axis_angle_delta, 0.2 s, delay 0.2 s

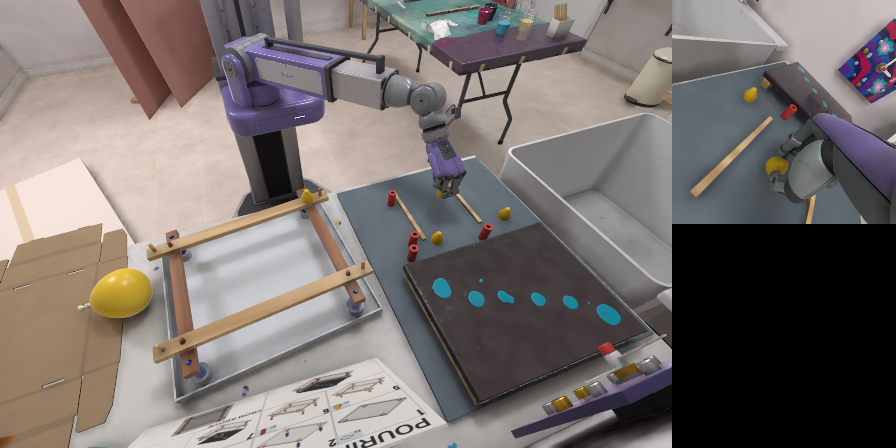R 667 370 60, 0 0 -100, 99 13 0, 18, tips 15 29 122, 23 62 123, 6 63 123, -8 29 69, -17 31 61. Base. Camera 1147 -75 639, -62 19 -76, 32 95 -3

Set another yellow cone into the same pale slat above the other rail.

position: -0.5 -9.4 3.8; rotation: 0.06 0.01 1.00 0.8; gripper: 0.3; thumb: 0.0 1.5 -0.5; index: -0.1 -0.5 -0.1; middle: 0.0 -0.8 -0.3; ring: 0.0 0.0 -0.5; little: 0.1 0.0 -0.3
base: 0.0 0.0 0.0
